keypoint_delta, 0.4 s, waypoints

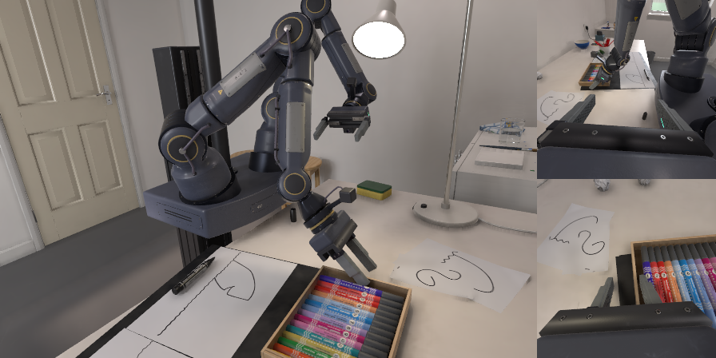R 166 409 561, 59 73 -35, -51 0 -86, 46. L 174 209 906, -51 37 -78, -83 4 56, 110. Camera 1179, -2 34 94, 100 7 0

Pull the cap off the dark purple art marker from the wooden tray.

R499490497501500503497500495 L500500500500500500500500500
